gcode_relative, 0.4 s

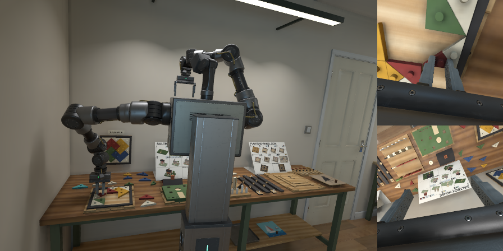R 381 66 1452, 0 0 -100, 0 100 0, 110. L 251 547 838, 0 0 -100, -7 100 0, 20. Base. Camera -903 260 1434, 97 -18 -14, -17 -98 8

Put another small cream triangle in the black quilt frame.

T2 G91 G1 X0.9 Y1.4 Z16.2 A0.0 B0.0 C0.0 S19.2
